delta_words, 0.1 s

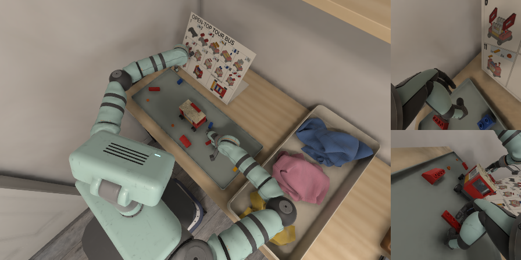R 43 895 313, -1 100 2, -50 -3 87, 15, tips 14 20 90, 14 58 92, 5 37 63. L -163 814 721, 0 100 0, 74 0 -67, 15, tips 14 -20 91, 14 -59 92, 5 -36 62. Base. Camera 897, -4 92 39, 100 4 0

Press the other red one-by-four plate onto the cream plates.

R down 2 close 1t500501500i500498500m500500500 L right 0 close 1t500500500i500501500m500500499 B500500500
